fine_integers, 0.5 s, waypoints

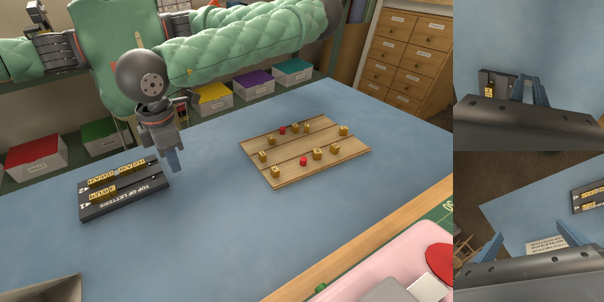R 632 -409 273, 0 0 -100, 0 100 0, 110. L 706 33 73, -1 2 -100, 99 11 -1, 17. Camera 1119 37 442, -72 22 -66, 36 93 -8
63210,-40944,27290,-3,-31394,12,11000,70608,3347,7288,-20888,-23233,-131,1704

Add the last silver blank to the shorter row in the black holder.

63227,-40974,27297,-2,-31394,1,11000,68458,-8410,6653,-20817,-23372,-81,1009
